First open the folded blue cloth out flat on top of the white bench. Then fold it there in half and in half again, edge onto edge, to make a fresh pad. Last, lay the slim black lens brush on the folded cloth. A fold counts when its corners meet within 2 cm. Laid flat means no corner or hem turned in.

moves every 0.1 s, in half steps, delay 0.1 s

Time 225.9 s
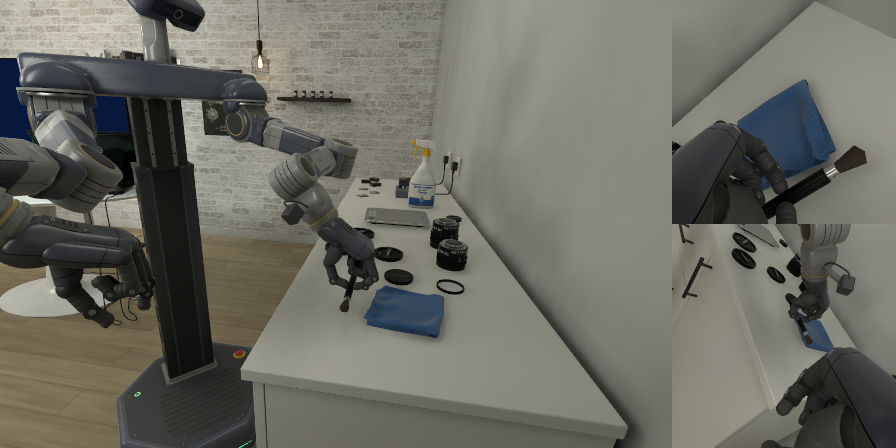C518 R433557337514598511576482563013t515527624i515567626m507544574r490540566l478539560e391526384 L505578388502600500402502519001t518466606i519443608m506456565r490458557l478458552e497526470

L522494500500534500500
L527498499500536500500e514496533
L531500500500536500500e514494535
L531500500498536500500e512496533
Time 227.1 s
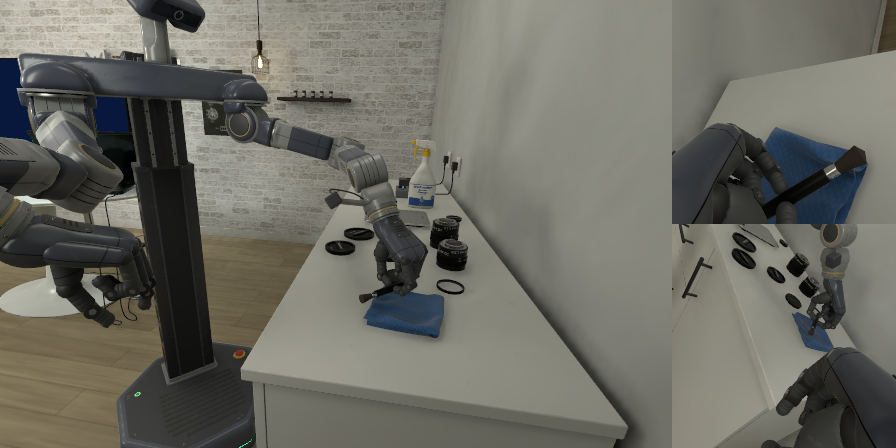C518 R433557337514598511576482563013t515527624i515567626m507544574r490540566l478539560e391526384 L526578386500600499447501585001t518466606i519443608m506456565r490458557l478458552e503526488

L527500499498530500500e497504493
L518500499498526500500
L508500500500516498500
hold
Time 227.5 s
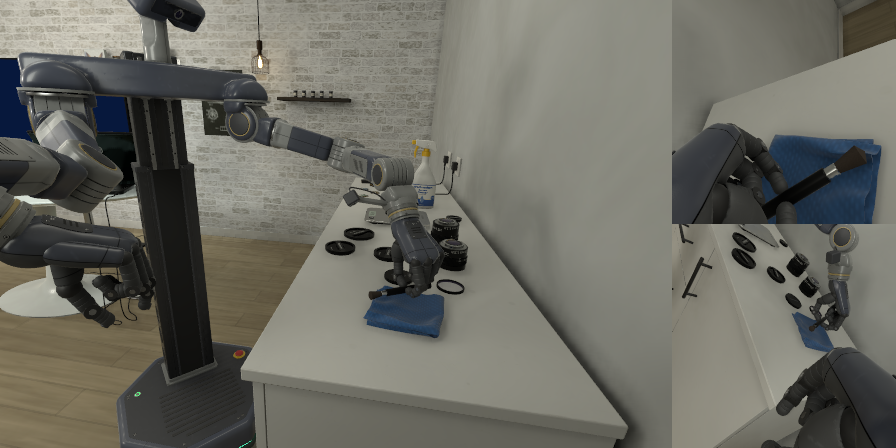C518 R433557337514598511576482563013t515527624i515567626m507544574r490540566l478539560e391526384 L531578386500600498466502594001t518466606i519443608m506456565r490458557l478458552e503526488

L498498502
hold
L498500502
L498508502
L500516502
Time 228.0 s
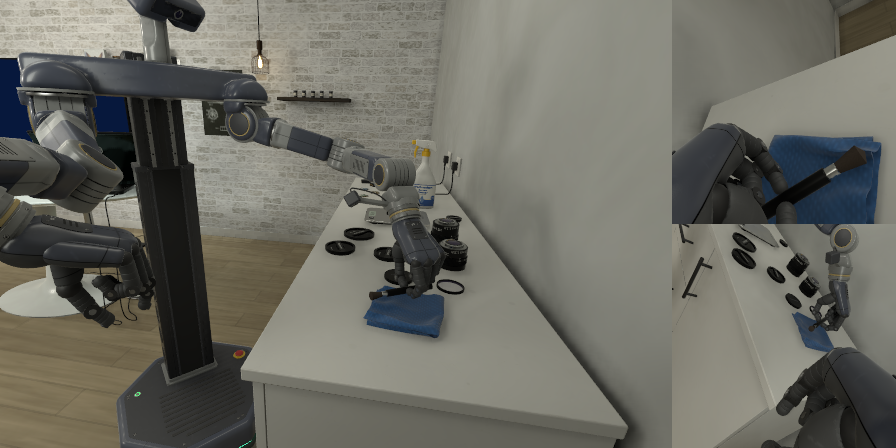C518 R433557337514598511576482563013t515527624i515567626m507544574r490540566l478539560e391526384 L531579386501600498467502594001t518466606i519443608m506456565r490458557l478458552e503526487

L500520502
L498518502
L498518502
L500516502
